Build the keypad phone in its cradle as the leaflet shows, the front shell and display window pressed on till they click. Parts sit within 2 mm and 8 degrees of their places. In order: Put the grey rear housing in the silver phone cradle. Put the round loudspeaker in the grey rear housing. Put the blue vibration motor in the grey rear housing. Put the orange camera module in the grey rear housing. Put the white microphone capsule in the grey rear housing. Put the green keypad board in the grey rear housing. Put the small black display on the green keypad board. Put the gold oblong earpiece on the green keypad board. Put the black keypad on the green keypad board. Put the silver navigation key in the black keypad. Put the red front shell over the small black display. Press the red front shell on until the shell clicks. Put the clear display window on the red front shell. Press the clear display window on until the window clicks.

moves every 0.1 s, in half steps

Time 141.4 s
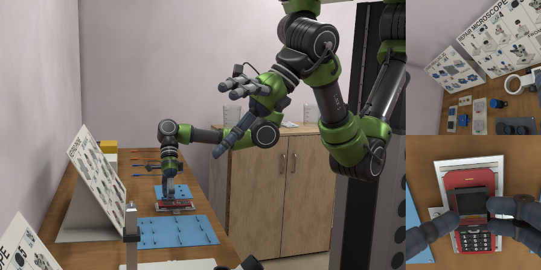C512 R476630589500600497480503598024t500479629i512520630m488520630e561573616 L512530420431537438492581557126t500575645i512426647m488426647e597560483

R504514498
R503514500
R503510500
R503506500
R503504500499500501500
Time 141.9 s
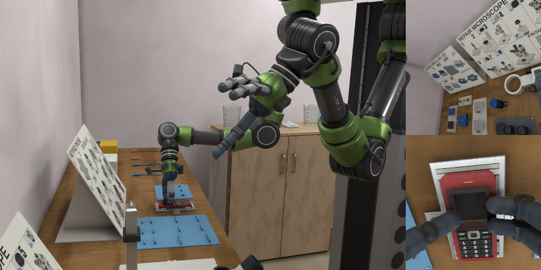C512 R476632589500600498481502598024t500479629i512520630m488520630e561573616 L512530420431537438492581557126t500575645i512426647m488426647e597560483

hold
hold
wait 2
Rt500501500
Rt500499500i500499500
Rt500498500i500502500m500502500
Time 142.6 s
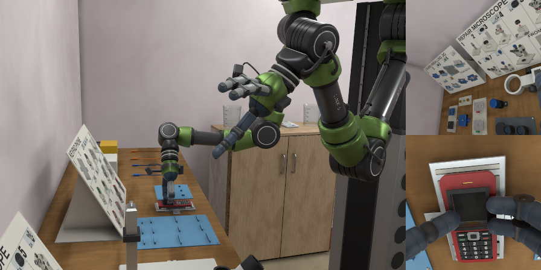C512 R476633590499600497481503598024t500479629i512520630m488520630e561573616 L512530420431537438492581557126t500575645i512426647m488426647e597560483

Rt500497500i500503500m500504500
Rt500496500i500505500m500505500
hold
Ri500503500
Rt500499500
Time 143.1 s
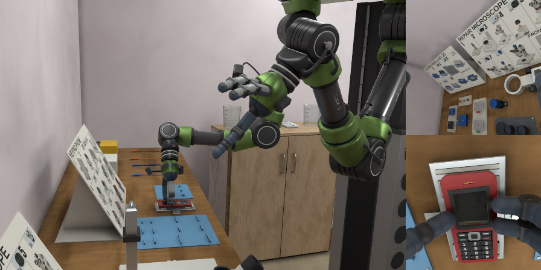C512 R476632590499600497481503598034t500474629i512525631m488525630e561573616 L512530420431537438492581557126t500575645i512426647m488426647e597560483

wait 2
R503494500499500499500t500499500
R503490500496498496500t500504500i500496500m500496500
R500490500i500495500m500495500
R499494499
R499498499t500501500i500499500m500499500
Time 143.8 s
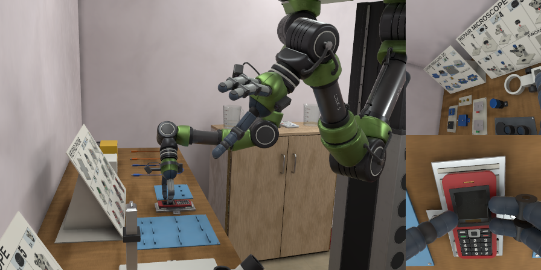C512 R476631590501600495480505598027t500478629i512521630m488521630e560573616 L512530420431537438492581557126t500575645i512426647m488426647e597560483

Rt500505498i500496499m500496499
Rt500501500i500499500m500499500
Rt500506497i500495498m500496498
R503504500t500501500i500499500m500499500
R503506500t500504499i500496499m500497499
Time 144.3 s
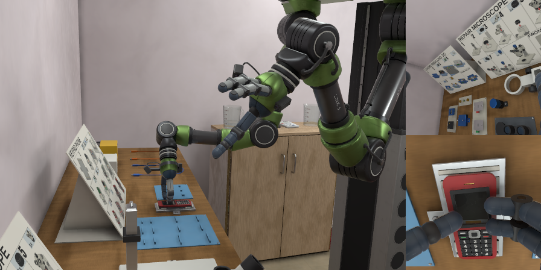C512 R476631589501600495480505598020t500481627i512518630m488518629e560573616 L512530420431537438492581557126t500575645i512426647m488426647e597560483

Rt500498502i500501501m500501501
Rm500501501
R503500497t500497502
hold
R504500498
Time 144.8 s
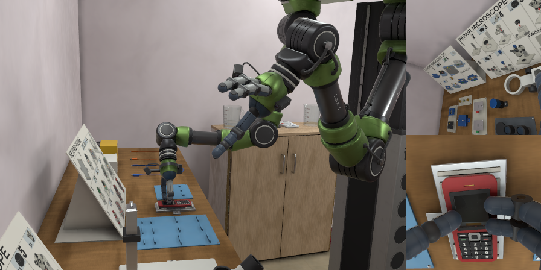C512 R476632589501600495480505598021t500480629i512518630m488519630e560573616 L512530420431537438492581557126t500575645i512426647m488426647e597560483

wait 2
R503500500
R503506500
R501510499
R503514497
R504518498
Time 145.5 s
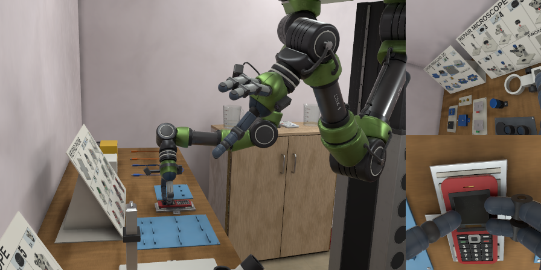C512 R475633589501600495481505598022t500480629i512519630m488519630e559573616 L513530420431537438492581557126t500575645i512426647m488426647e597560483

R504518498
R504518498m500500501
Ri500501501
Ri500501502
R504518498t500500501i500500501
Rt500503499i500498500m500498500
Rt500504499i500497500m500497500
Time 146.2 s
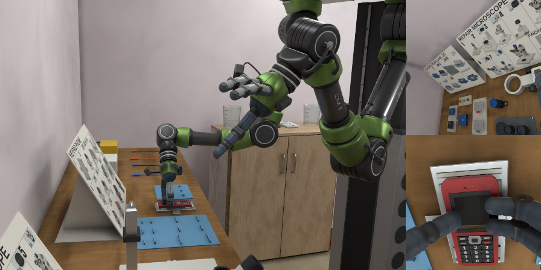C512 R475633589500600495481505598021t500481628i512519629m488519629e559573616 L513530420431537438492581557126t500575645i512426647m488426647e597560483

hold
Rt500504499i500497500m500497500
hold
Rt500501500i500499501m500499501
Rt500499502i500500502m500500502
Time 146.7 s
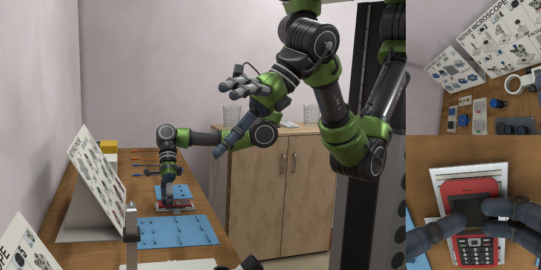C512 R475634589501600495481505598014t500485626i512516627m488516627e559573616 L513530420431537438492581557126t500575645i512426647m488426647e597560483

Rt500498502i500501502m500502502
Rt500497503i500502503m500502503
R506506500t500496503i500503503m500503503
R506492500t500491503i500508503m500508503
R506472500t500485503i500514503m500514503
R506448500t500485502i500515502m500515502
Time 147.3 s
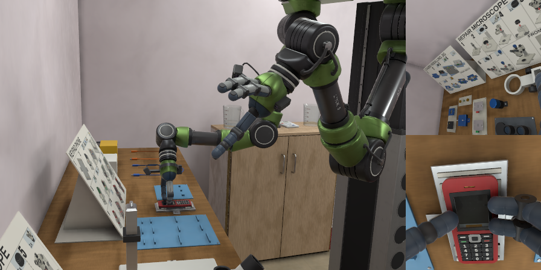C512 R475632589501600495480505598032t500475629i512524630m488524630e559573616 L512530420431537438492581557126t500575645i512426647m488426647e597560483

R504422501t500490501
R504406501
R504404501
R503412503
R503430506
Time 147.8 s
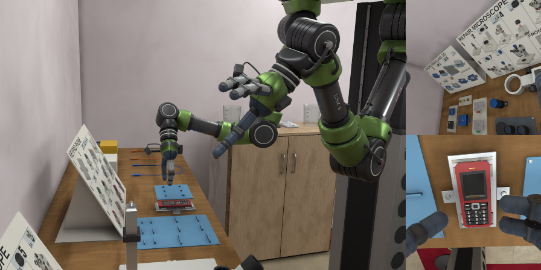C512 R476613590501600495480505598046t500468630i512531631m488531631e559573616 L513530420431537438492581557126t500575645i512426647m488426647e597560483

R503452511
R505472513
hold
hold
hold
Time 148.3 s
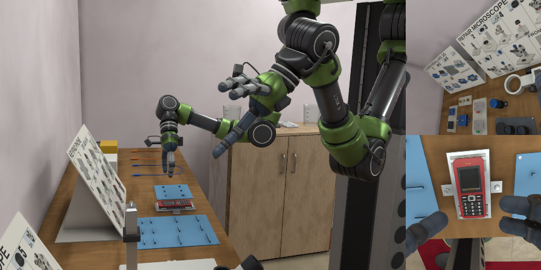C512 R476608592501600495480505598047t500468630i512531631m488531631e558572616 L512530420431537438492582557126t500575645i512426647m488426647e597560483

hold
hold
hold
hold
hold
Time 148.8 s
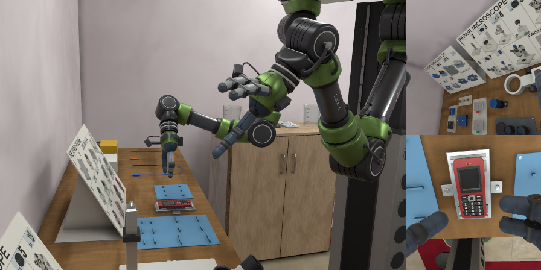C512 R476608592501600495480505598047t500468630i512531631m488531631e558572616 L512530420431537438492581557126t500575645i512426647m488426647e597560483

hold
hold
hold
hold
hold
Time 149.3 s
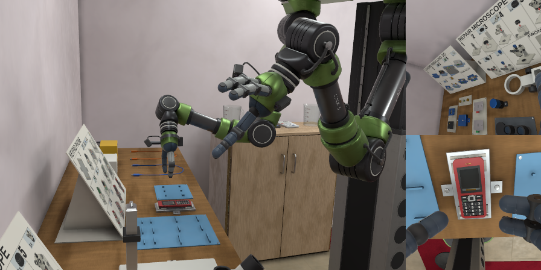C512 R476608592501600495480505598047t500468630i512531631m488531631e558572616 L512530420431537438492581557126t500575645i512426647m488426647e597560483

done
